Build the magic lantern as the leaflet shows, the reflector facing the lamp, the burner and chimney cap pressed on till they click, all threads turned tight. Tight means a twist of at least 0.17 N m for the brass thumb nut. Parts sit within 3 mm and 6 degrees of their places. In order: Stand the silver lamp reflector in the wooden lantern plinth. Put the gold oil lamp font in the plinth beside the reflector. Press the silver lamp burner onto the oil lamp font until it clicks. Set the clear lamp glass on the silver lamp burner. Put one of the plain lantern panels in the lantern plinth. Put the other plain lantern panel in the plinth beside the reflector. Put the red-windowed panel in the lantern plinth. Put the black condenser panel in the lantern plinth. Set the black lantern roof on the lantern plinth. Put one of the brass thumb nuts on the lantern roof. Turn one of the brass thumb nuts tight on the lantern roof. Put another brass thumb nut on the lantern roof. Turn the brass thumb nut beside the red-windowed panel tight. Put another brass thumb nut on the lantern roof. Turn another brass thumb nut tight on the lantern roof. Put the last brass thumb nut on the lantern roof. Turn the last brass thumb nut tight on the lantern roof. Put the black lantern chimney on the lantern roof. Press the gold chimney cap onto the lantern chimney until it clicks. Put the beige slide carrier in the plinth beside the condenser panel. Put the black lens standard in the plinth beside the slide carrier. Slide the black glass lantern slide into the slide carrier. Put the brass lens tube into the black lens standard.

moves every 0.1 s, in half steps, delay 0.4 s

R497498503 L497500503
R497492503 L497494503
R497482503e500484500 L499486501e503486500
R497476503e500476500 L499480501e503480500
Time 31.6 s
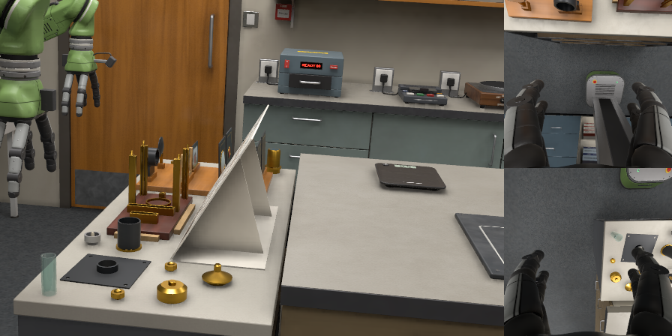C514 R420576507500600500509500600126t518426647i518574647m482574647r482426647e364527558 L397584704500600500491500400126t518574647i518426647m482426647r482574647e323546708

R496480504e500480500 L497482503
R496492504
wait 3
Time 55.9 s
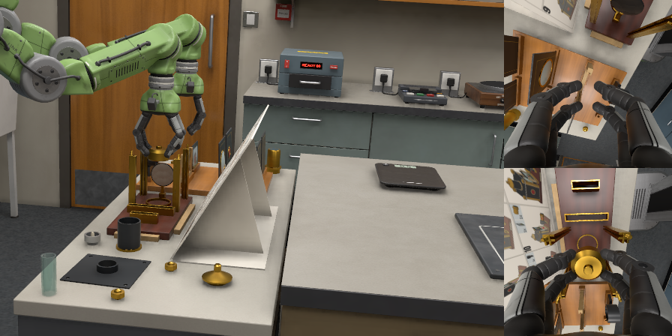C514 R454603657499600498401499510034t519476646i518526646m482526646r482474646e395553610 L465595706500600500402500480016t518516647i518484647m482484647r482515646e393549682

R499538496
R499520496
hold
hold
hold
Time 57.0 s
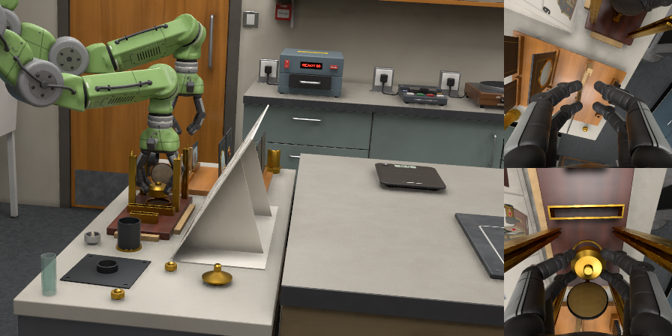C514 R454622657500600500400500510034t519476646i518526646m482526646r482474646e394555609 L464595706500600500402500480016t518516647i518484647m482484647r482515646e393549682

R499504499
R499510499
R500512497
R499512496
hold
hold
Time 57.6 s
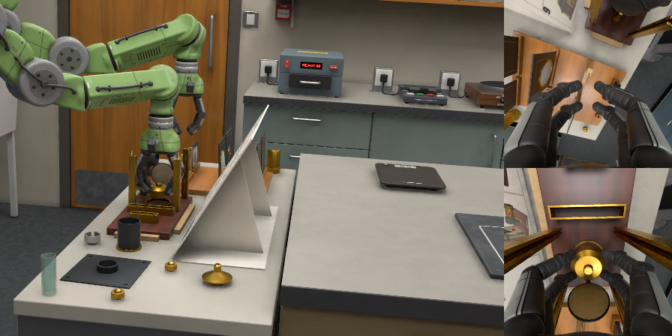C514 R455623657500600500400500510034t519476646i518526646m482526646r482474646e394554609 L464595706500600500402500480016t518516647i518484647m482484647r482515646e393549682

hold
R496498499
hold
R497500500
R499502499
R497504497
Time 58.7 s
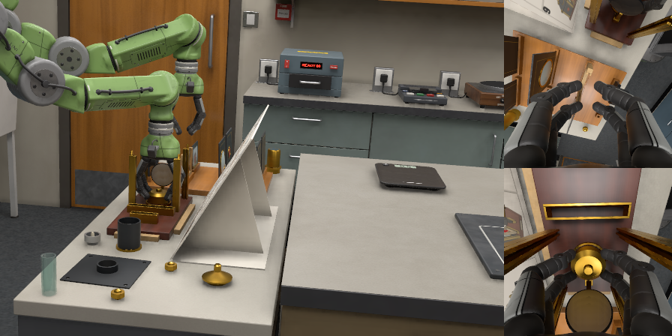C514 R454627657500600500400500510034t519476646i518526646m482526646r482474646e394554609 L465595706500600500402500480016t518516647i518484647m482484647r482515646e393549682

Ri501465485m501465485r501533486
R496500499501500501500
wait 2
Rt500512496i501481494m501481494r501518495
Rt500499500i500499500m500499500r500501500
Ri500501500m500501500r500499500
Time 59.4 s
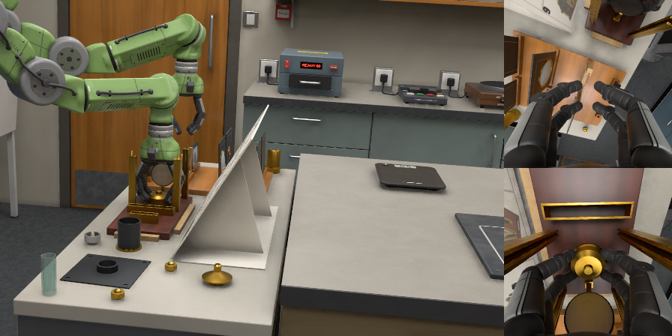C514 R454628657499600501400499510035t519475646i518526646m482526646r482474646e395554609 L464595706500600500402500480016t518516647i518484647m482484647r482515646e393549682

Rt500499500i500501500m500501500r500499500
Rt500499500i500501500m500502500r500499500
Rt500498500i500502500m500502500r500499500
Rt500493500i500507500m500507500r500494500
R499498499m500506500r500493500
Ri500504500m500503500r500495500
R499496499t500498500i500502500m500502500
R497486497
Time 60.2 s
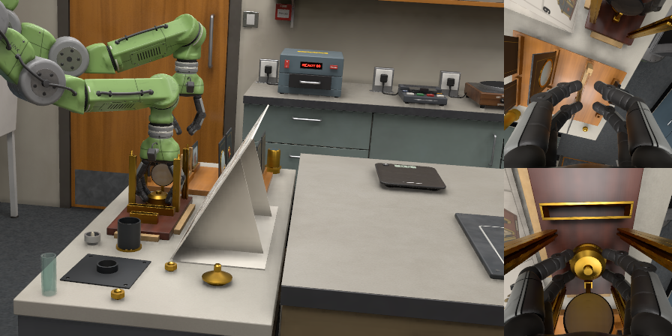C514 R454628657499600501400499510042t519471646i518529646m482530646r482471646e395554609 L465595706500600500402500480016t518516647i518484647m482484647r482515646e393549682

R497472497
R499452499
R499436499
R499426499
R497422497t500502500i500498500m500498500r500502500
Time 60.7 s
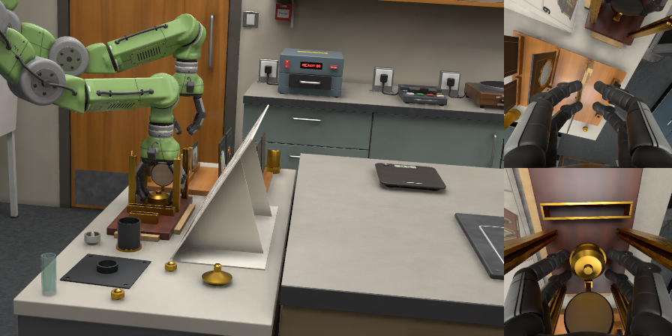C514 R454626657499600501400499509054t519465646i518535646m482535646r482465646e394555609 L464595706500600500402500480016t518516647i518484647m482484647r482515646e393549682

R497416497t500508500i500492500m500492500r500508500
R499414496t500502500i500499500m500499500r500501500
R494418483t500509499i500487498m500487498r500513498
R489430466t500502500i500498500m500498500r500502500
R479450453499504501500t500504501i500496501m500496501r500504501
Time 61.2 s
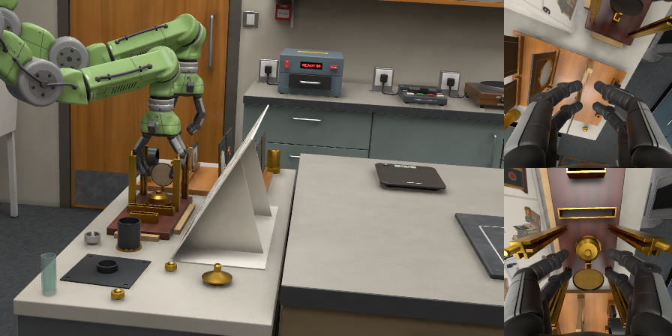C514 R454607657500600501400500510052t519466646i518534646m482534646r482466646e394554609 L464595706500600500402500480016t518516647i518484647m482484647r482515646e393549682

R469470446499508501500t500503500i500495500m500495500r500505500
R461484438499514501500t499500500i500500501m500500501r500499500
R446502418499526501500t500503499i500496499m500496499r500504499
R434522405499540501500t500513496i500483494m500483494r500517494
R432540401497556503500t500499500i500499500m500499500r500500501
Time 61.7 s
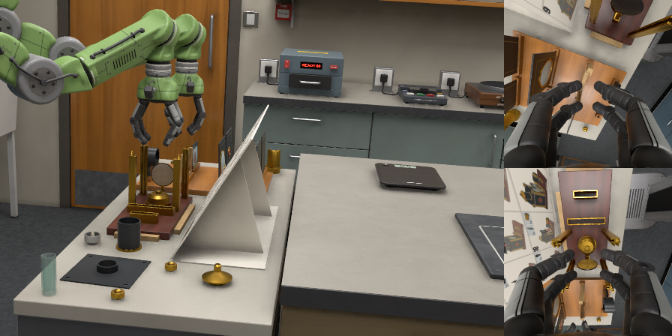C514 R451590650500600501401500512036t519474647i518526646m482527646r482474646e392555604 L465595706500600500402500480016t518516647i518484647m482484647r482515646e393549682

R438554401497568503500t500496502i500505502m500505502r500495502
R448566405497574503500
R456576408497574503500
R465582411497562500500
R475580418497548500500
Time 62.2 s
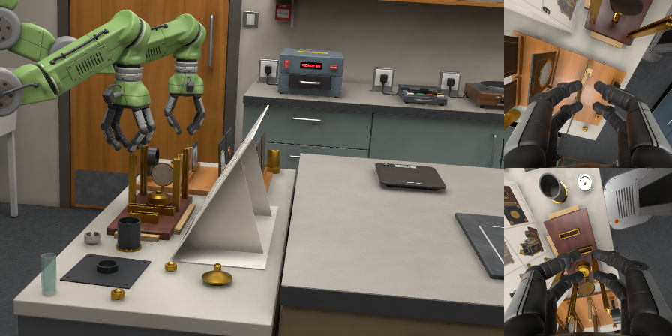C514 R436594626500600502412500547022t519479645i518517645m482518645r482482645e373562587 L464595705500600500402500480016t518516647i518484647m482484647r482515646e393549682

R483572432499532501500
R489558449500520500500
R496540467499512499500
R499522482
R499510493
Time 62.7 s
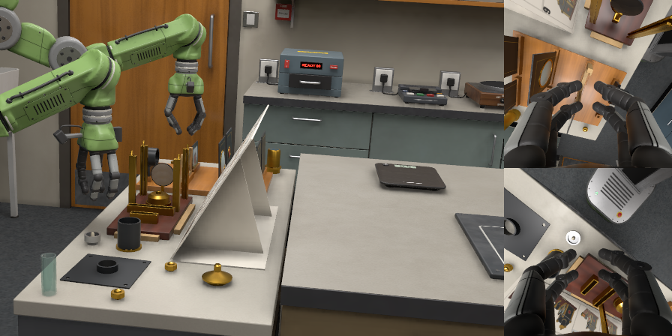C514 R427615603500600501451499587032t519476647i518523647m482524647r482476646e357574576 L465595706500600500402500480016t518516647i518484647m482484647r482515646e393549682

hold
hold
hold
R500506497
R503516497
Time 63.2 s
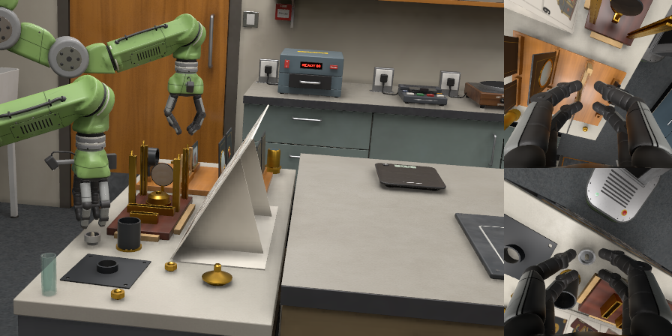C514 R426623596500600500458500591032t519476647i518523647m482524647r482476646e354575574 L464595706500600500402500480016t518516647i518484647m482484647r482515646e393549682

R503530497
R501538499t500503500i500498500m500498500r500502500
R500532500t500505499i500494499m500494499r500505499
R500520500t500502500i500498500m500498500r500502500
R497510497
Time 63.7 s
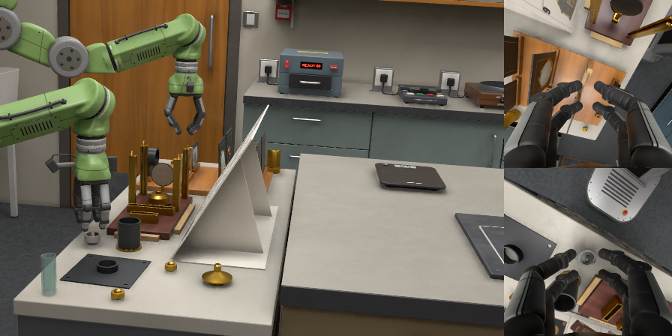C514 R427626596500600500458500591032t519476647i518523647m482524647r482476646e354575574 L464595705500600500402500480016t518516647i518484647m482484647r482515646e393549682

hold
hold
Rt500503500i500497500m500497500r500502500
Rt500506500i500495500m500495500r500504500
Ri500495500m500495500r500504500
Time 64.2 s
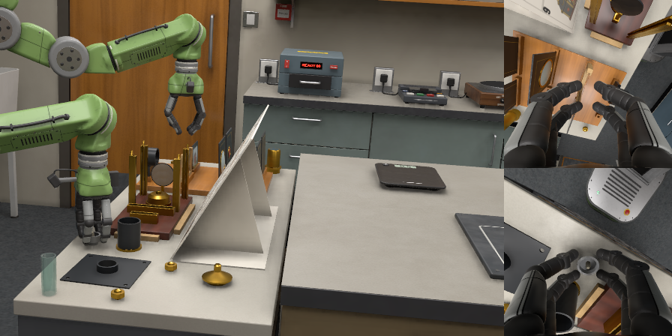C514 R427632596500600500458500591026t519479647i518521647m482521647r482479646e353575574 L464595706500600500402500480016t518516647i518484647m482484647r482515646e393549682

Rt500506500i500495500m500495500r500504500
Rt500506500i500495500m500495500r500504500
Rt500503500i500495500m500495500r500504500
Rt500500499i500499500m500500499r500504501
Rt500502499i500498499m500498499r500501500
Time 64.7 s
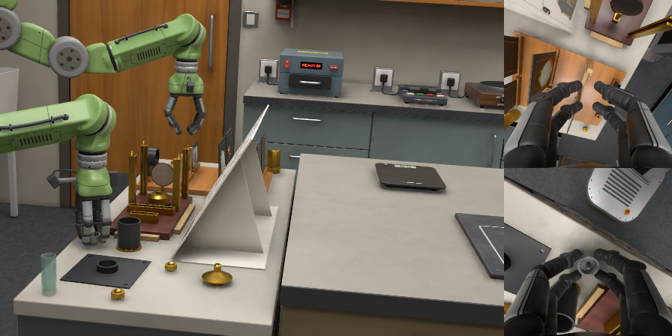C514 R427632596500600500458500591014t519486647i518515647m482516647r482483646e353575574 L464595706500600500402500480016t518516647i518484647m482484647r482515646e393549682

Rt500509497i500490496m500489496r500508497
Rt500515494i500482492m500481492r500516492
Rt500518492i500476489m500476489r500522489
Rm500477489
Rt498512494
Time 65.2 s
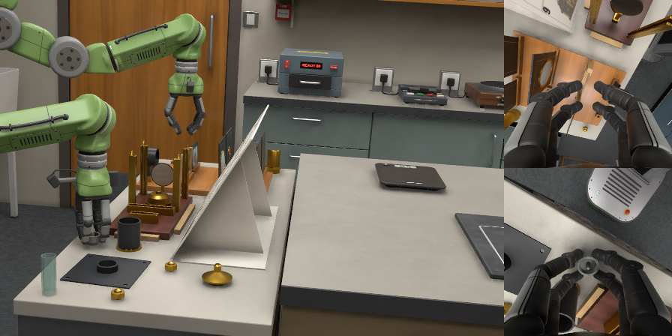C514 R427632596500600500458500591010t519487647i518513647m482514647r482486647e353575574 L464595706500600500402500480016t518516647i518484647m482484647r482515646e393549682

hold
Ri500481490
R499498501
R499488501
R499472499
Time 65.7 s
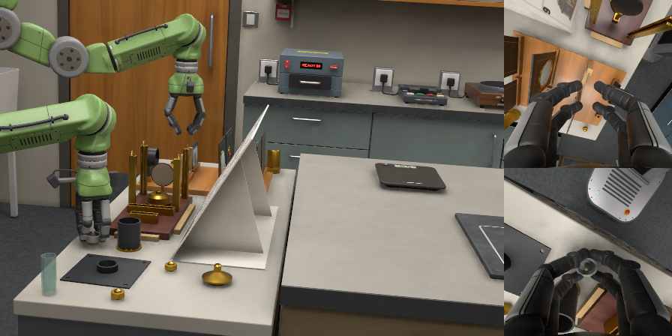C514 R427632596500600500458500591000t521495644i518509645m482511646r482486646e353575574 L464595706500600500402500480016t518516647i518484647m482484647r482515646e393549682

R499448507
R503426520
R513414544500498500500
R524412569500492503500
R538418586500480503500
R549424595500466500500
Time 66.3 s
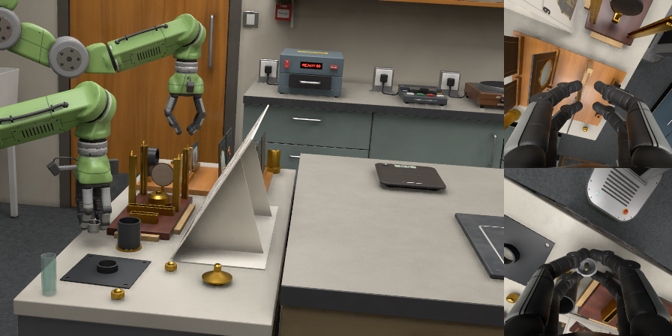C514 R428621598501600500458500591000t521495644i518509645m482511646r482486646e355574575 L464595705500600500402500480016t518516647i518484647m482484647r482515646e393549682

R553430596500450500500
R553438599501436501500
R553450602503426500500
R552462606501424499500
R545486602501434499500
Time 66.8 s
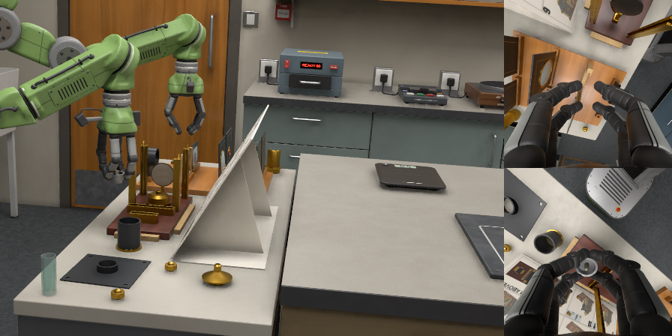C514 R439600621500600499436501577000t521495644i518509645m482511646r482486646e376565587 L465595706500600500402500480016t518516647i518484647m482484647r482515646e393549682

R534512591501448499500
R521544572503462497500
R511568551503474497500
R503580525504484499500
R499578507506490497500
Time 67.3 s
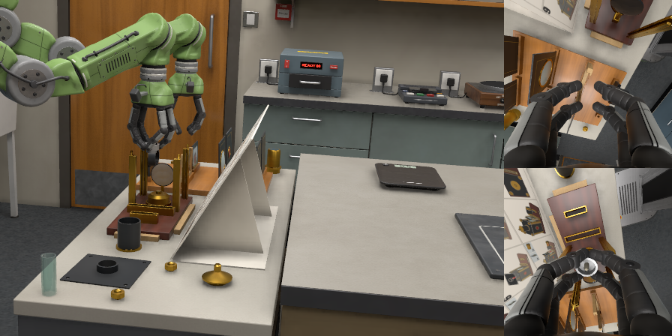C514 R452594649499600498403499525000t521495644i518509645m482511646r482486646e393552606 L465595706500600500402500480016t518516647i518484647m482484647r482515646e393549682

R497560500
R497540497
R497520497
hold
hold
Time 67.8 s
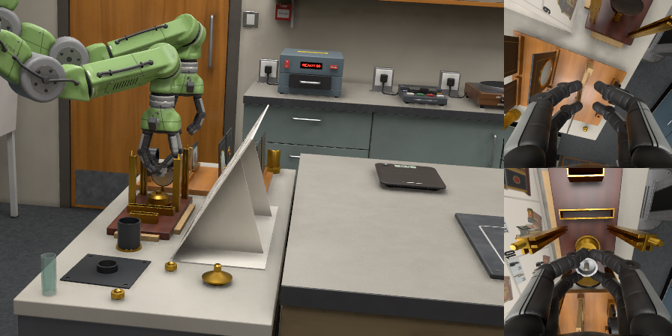C514 R454613657499600499400499509000t521495644i518509645m482511646r482486646e394553609 L464595706500600500402500480016t518516647i518484647m482484647r482515646e393549682

hold
R494504497500500497500
R493510499501500496500
R493512499501500496500
R496510499501500496500
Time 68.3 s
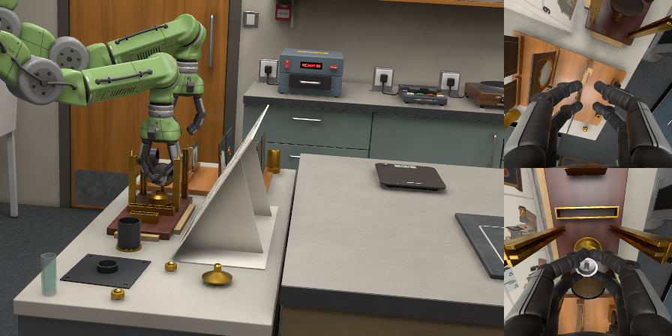C514 R454616657500600500400500510000t521495644i518509645m482511646r482486646e394554609 L464595706500600500402500480016t518516647i518484647m482484647r482515646e393549682

hold
R497500497
hold
hold
hold
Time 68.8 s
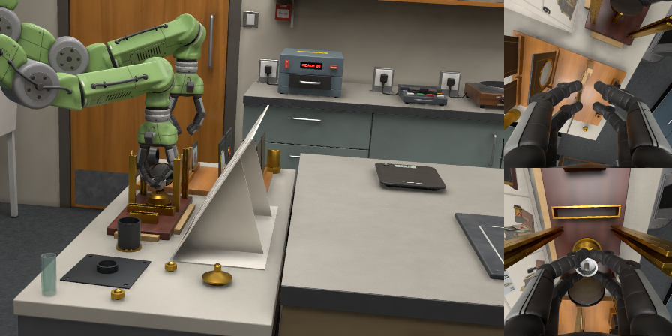C514 R454618657503600501401503510000t521495644i518509645m482511646r482486646e392556608 L464595706500600500402500480016t518516647i518484647m482484647r482515646e393549682

R499502499
R500504497
R497506497
R497508497
R497510497
R499508499
R499508499
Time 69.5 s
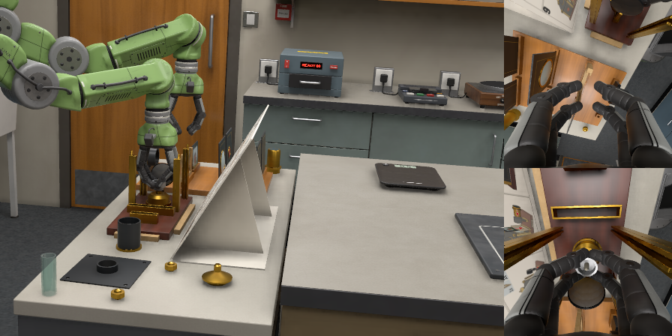C514 R454619657503600501401503510000t521495644i518509645m482511646r482486646e392556607 L464595706500600500402500480016t518516647i518484647m482484647r482515646e393549682

R497510497
R496512496
R496516496
R497518497
R497498497
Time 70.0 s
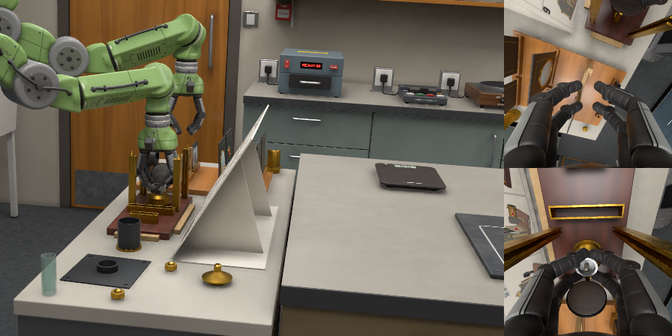C514 R454622657503600501401503510000t521495644i518509645m482511646r482486646e392556608 L464595706500600500402500480016t518516647i518484647m482484647r482515646e393549682

hold
hold
hold
hold
hold
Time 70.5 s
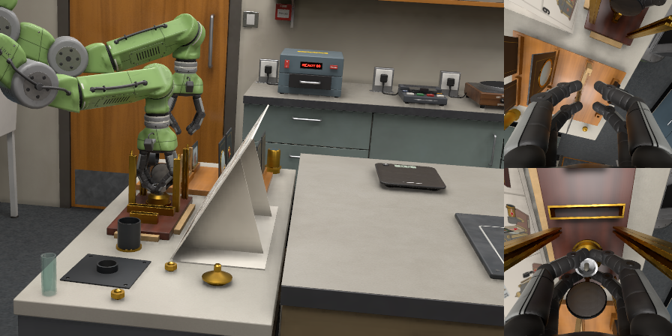C514 R454622657503600501401503510000t521495644i518509645m482511645r482486646e392556608 L464595706500600500402500480016t518516647i518484647m482484647r482515646e393549682

Rt499507496i500484492m500482491r500520491
R497500497t499498499i500495497m500493496r500509496
Rt499487502i500509501m500507501r500497500
Rt498485503i500513502m500511502r500493501
Rt497485502i500514502m500512501r500493500
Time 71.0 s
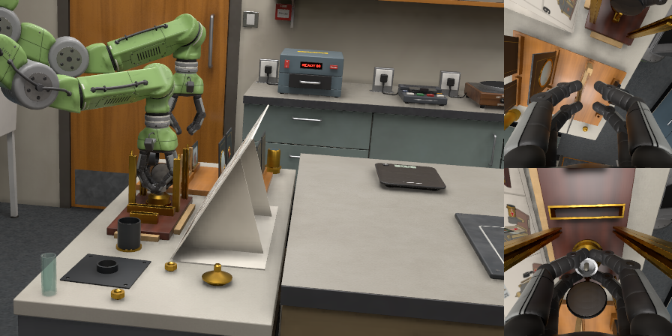C514 R454622657503600501401503510000t521495644i518509645m482511645r482485646e392556607 L464595706500600500402500480016t518516647i518484647m482484647r482515646e393549682

Rt498490501r500494500
Rt499498500i500503500m500503500r500497500
Rr500500501
R499496499r500500501
R499486499
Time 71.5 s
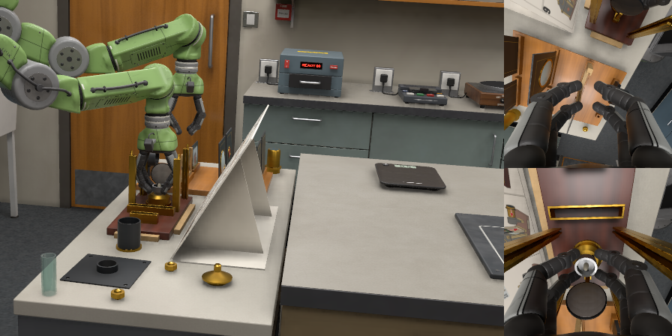C514 R454622657503600501401503510028t518478647i518521647m482521646r482479646e392556607 L464595706500600500402500480016t518516647i518484647m482484647r482515646e393549682

R499472499
R497454497r500500499
R497440497
R499430499
R497426497t500497500i500503500m500503500r500497500
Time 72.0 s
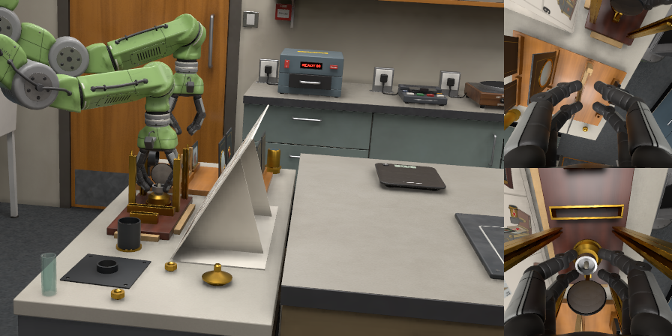C514 R454619657503600501401503510030t518477647i518523646m482523647r482477647e392556607 L465595706500600500402500480016t518516647i518484647m482484647r482515646e393549682

R497424489t500495500i500505500m500505500r500495500
R499426476m500504500
R499436445
R500448415
R499466391499508501500
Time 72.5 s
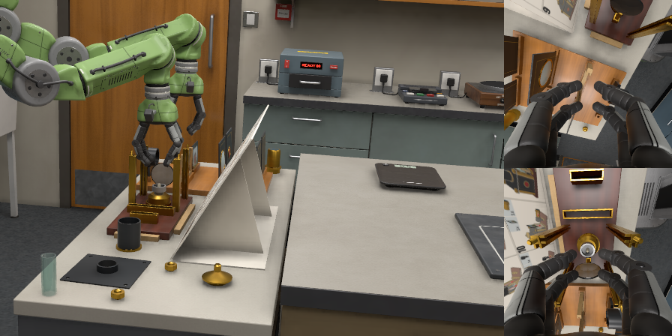C514 R454601656504600502401503510035t518474647i518525646m482525647r482475646e392554607 L464595706500600500402500480016t518516647i518484647m482484647r482515646e393549682

R496480377500516503500
R496494371500522503500
R496502371499530501500
R495508370497538503500
R493514371499544504500
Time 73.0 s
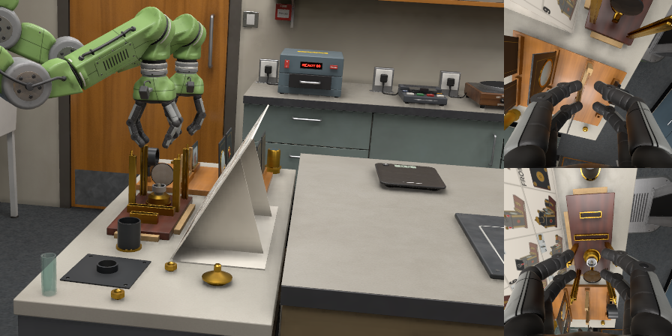C514 R454588633504600502401503516040t518472647i518528646m482527647r482472646e389555596 L464595706500600500402500480016t518516647i518484647m482484647r482515646e393549682

R490518371500552503500
R488518371499560501500
R485520371499568501500
R483522373500574503500
R478524373499578504500
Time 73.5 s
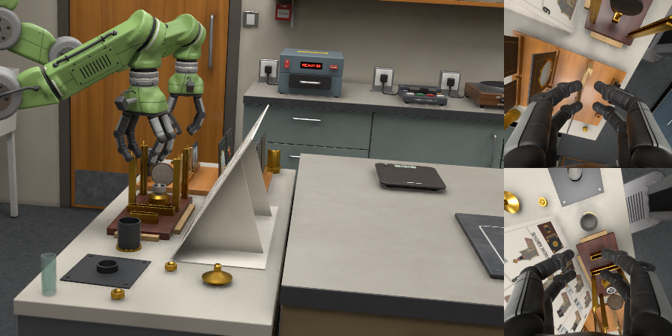C514 R452591598503600502414501551040t518472647i518528646m482527647r482472646e381559581 L464595706500600500402500480016t518516647i518484647m482484647r482515646e393549682

R475522375499578504500
R469522375499578501500
R465522377499576501500
R458522378499572501500
R454520380497564503500
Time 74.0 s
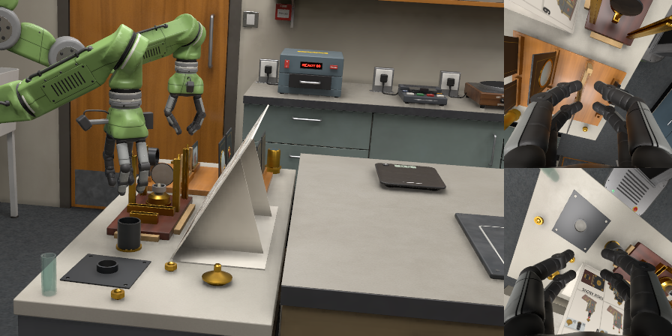C514 R448597564501600502466499594040t518472647i518528646m482527647r482472646e376563571 L464595705500600500402500480016t518516647i518484647m482484647r482515646e393549682

R449520381497556503500
R447520384499548501500
R445518385497538500500
R442518391499530501500
R449516407499524501500
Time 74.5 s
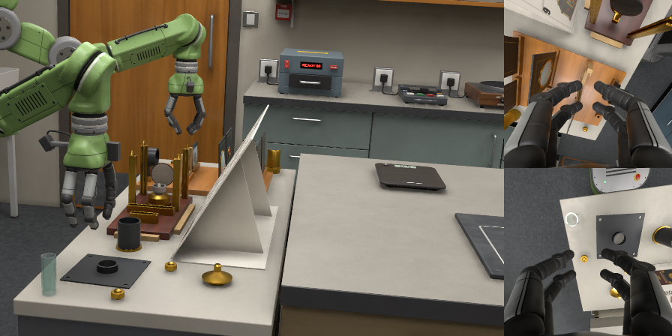C514 R437603531500600501529499596040t518472647i518528646m482527647r482472646e372567562 L464595705500600500402500480016t518516647i518484647m482484647r482515646e393549682

R458512424496518501500
R469510446496510501500
R480508469499506501500
R490502487
R496500499
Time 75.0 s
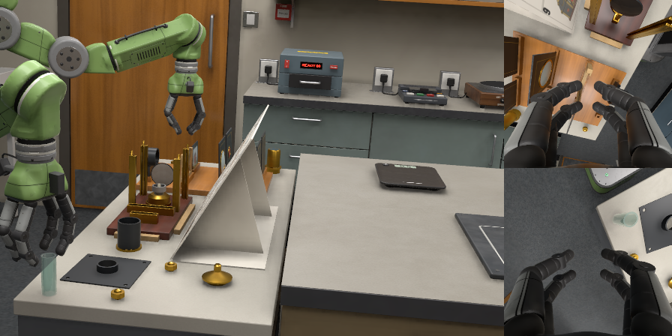C514 R424608504500600501554499584040t518472647i518528646m482527647r482472646e370568554 L464595705500600500402500480016t518516647i518484647m482484647r482515646e393549682

hold
hold
Re493474507
Re493474507
R497500503
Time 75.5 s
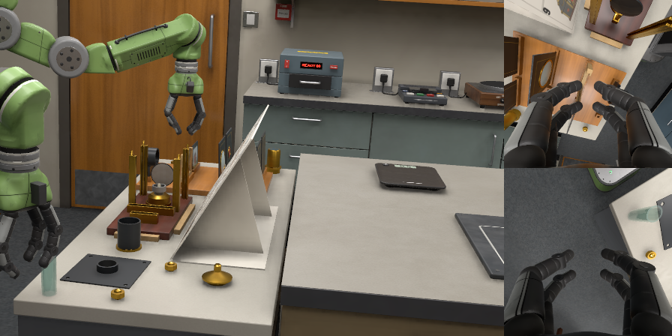C514 R421609500500600500556500583040t518472647i518528646m482527647r482472646e370568553 L464595705500600500402500480016t518516647i518484647m482484647r482515646e393549682

Re491474508
hold
R499498501
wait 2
B501506500
B503516500
B504527500
B506537500
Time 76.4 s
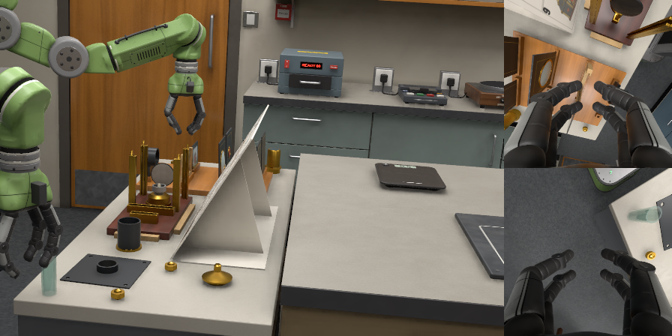C514 R421609500500600500556500583040t518472647i518528646m482527647r482472646e370568553 L464595705500600500402500480016t518516647i518484647m482484647r482515646e393549682

B507546500
B509552500
B509556500
B509558500
B509558500
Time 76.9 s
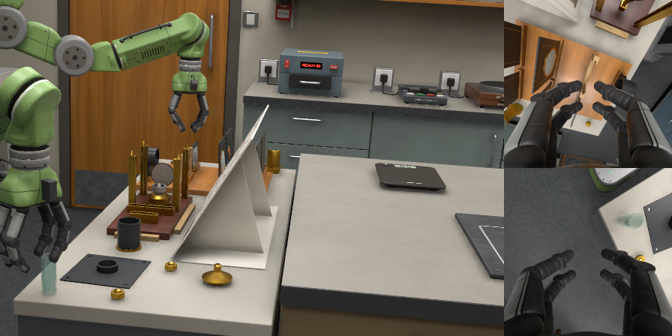C514 R425609516500600501556500583040t518472647i518528646m482527647r482472646e374568569 L469595721500600501402500480016t518516647i518484647m482484647r482515646e397549699

B509555500
B508550500
B507544500
B506536500
B504526500
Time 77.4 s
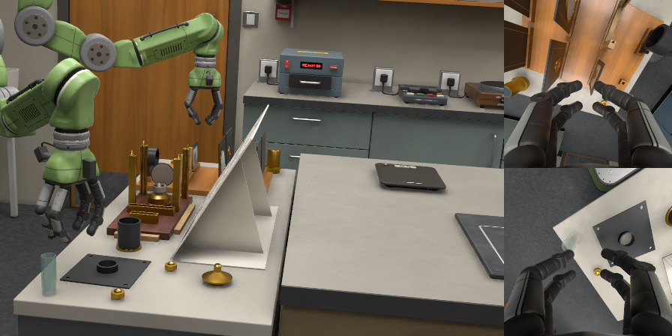C514 R433609544500600500556500583040t518472647i518528646m482527647r482472646e382568600 L476595749500600500402500480016t518516647i518484647m482484647r482515646e405549729

B502515500
hold
hold
hold
hold
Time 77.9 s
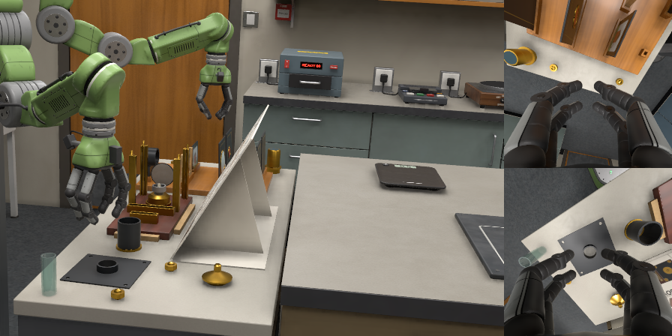C514 R438608565499600500556500583040t518472647i518528646m482527647r482472646e386568617 L481595770500600500402500480016t518516647i518484647m482484647r482515646e409549746

hold
hold
hold
hold
hold
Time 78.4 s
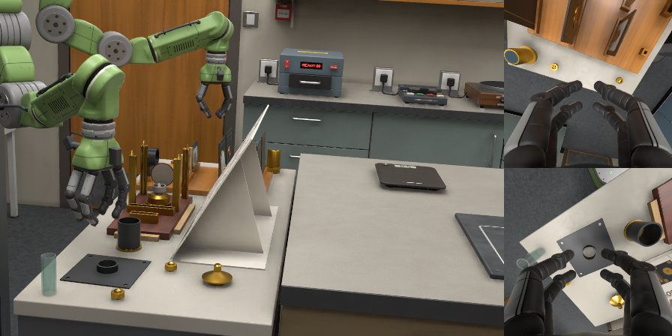C514 R437609563500600501556500583040t518472647i518528646m482527647r482472646e386568617 L481594768500600501402500480016t518516647i518484647m482484647r482515646e409549746

R493500487500502500500
R487500473500506500500
R479502453500516500500
R470500433500528500500
R462500411500548500500
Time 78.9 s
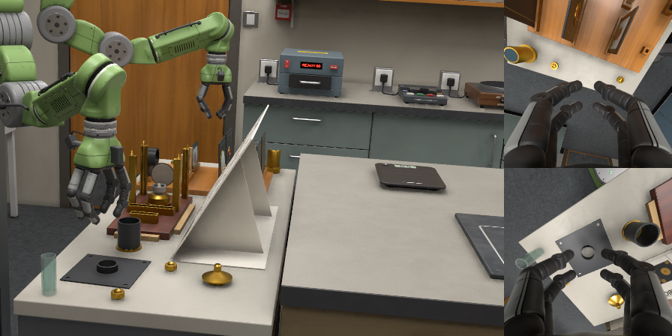C514 R438609564500600500556500583040t518472647i518528646m482527647r482472646e386568616 L481595769500600500402500480016t518516647i518484647m482484647r482515646e409549746

R455500395499562499500
R458502404499552499500
R463504421497536500500
R475502446497520500500
R485500470497510500500
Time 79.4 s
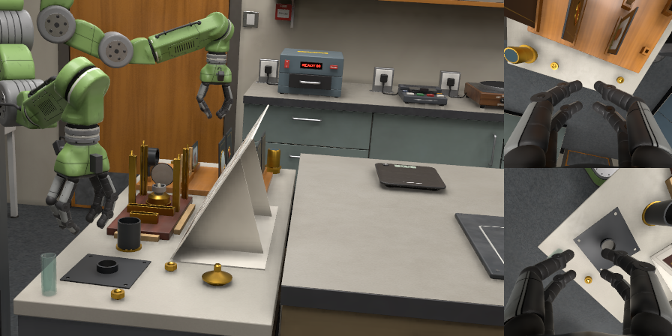C514 R430610546500600501578500563040t518472647i518528646m482527647r482472646e388565605 L481595769500600500402500480016t518516647i518484647m482484647r482515646e409549746

R493500490
hold
hold
hold
R500508500
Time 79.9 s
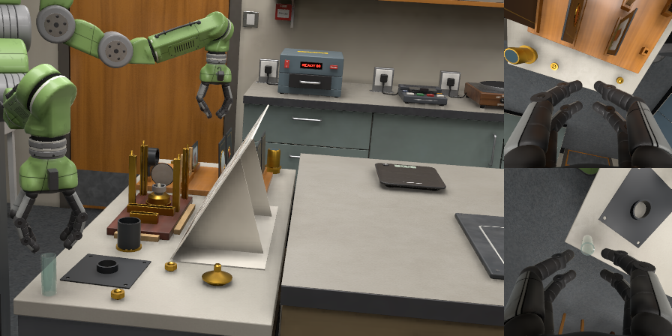C514 R423611529500600501591500542040t518472647i518528646m482527647r482472646e388561596 L481595769500600500402500480016t518516647i518484647m482484647r482515646e409549746

R501520499
R503534500
R501544501t500503500i500497500m500498500r500502500
R499538501t500503499i500496499m500495499r500504499
R499524501t500509498i500487497m500487497r500513497
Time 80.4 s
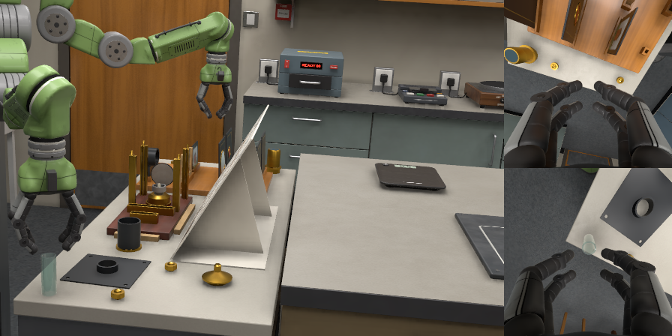C514 R423613529500600500591500542040t518472647i518528646m482527647r482472646e388561596 L481595769500600500402500480016t518516647i518484647m482484647r482515646e409549746

R499510501t500502500i500498500m500498500r500502500
Rt500498501i500503501m500503501r500498501
Rr500495502
Rt500502501i500499501m500498501r500501501
Rt500505500i500496500m500496500r500504500
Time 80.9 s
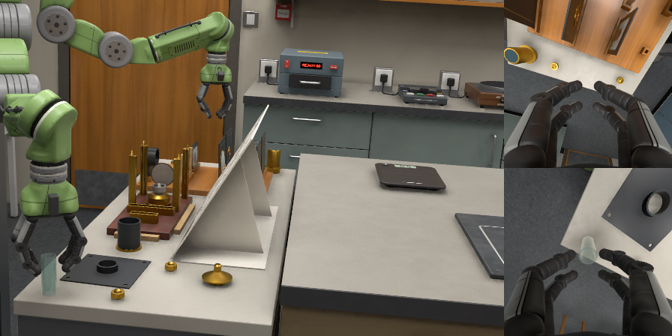C514 R424622529500600500591500542026t518478645i518520645m482519645r482480645e388562597 L481595769500600500402500480016t518516647i518484647m482484647r482515646e409549746

Rt500506500i500495500m500495500r500505500
Rt500506500i500495500m500495500r500505500
Rt500505500i500495500m500495500r500505500
Rt501500500i500501500m500495500r500505500
Ri500500499m500495500r500505500
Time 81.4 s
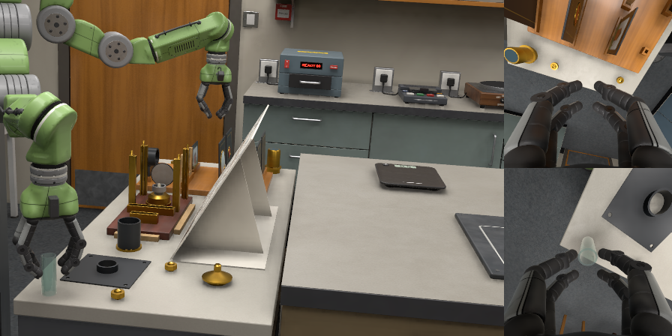C514 R424622529500600500591500542026t518479647i518521647m482521647r482479646e388562597 L481595769500600500402500480016t518516647i518484647m482484647r482515646e409549746

R499500501m500495500r500505500
Rt500502499m500498500r500502500
Rt500509497i500489497m500491496r500509496
Rt500516494i500479492m500483491r500517491
Rt500519492i500473488m500478488r500522488
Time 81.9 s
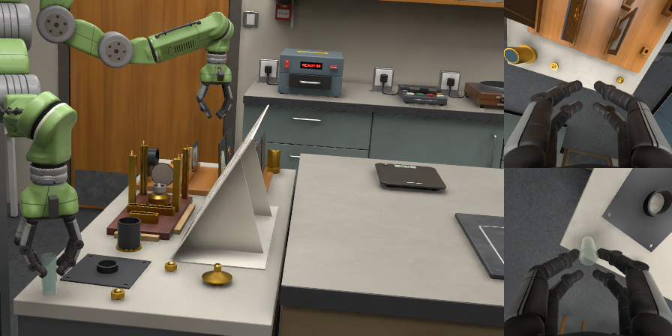C514 R424622529500600500591500542024t519481647i518521646m482513647r482487647e388562597 L481595769500600500402500480016t518516647i518484647m482484647r482515646e409549746

Rr500517491
Rt500519492i500473488r500517491
hold
hold
R499486501
